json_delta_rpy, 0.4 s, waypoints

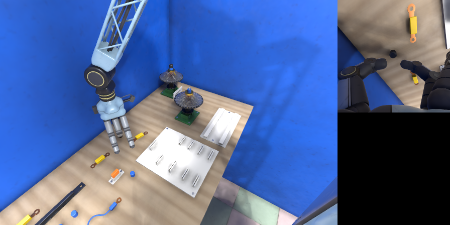R 752 209 43, 0 1 -100, -100 9 0, 30, tips 0 -28 158, 30 125 157, 0 26 160, -30 124 157. Camera 184 282 597, 64 -39 -66, -53 -85 -1

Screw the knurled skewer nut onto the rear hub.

{"arm": {"position": {"x": -0.3, "y": -1.2, "z": -36.6}, "rotation": {"roll": -0.5, "pitch": -0.1, "yaw": -0.1}, "thumb": {"thumb_x": 0.0, "thumb_y": -0.2, "thumb_z": 0.0}, "index": {"index_x": 0.0, "index_y": -0.5, "index_z": 0.5}, "middle": {"middle_x": 0.0, "middle_y": 0.6, "middle_z": -0.1}, "ring": {"ring_x": 0.0, "ring_y": 0.1, "ring_z": 0.3}}}
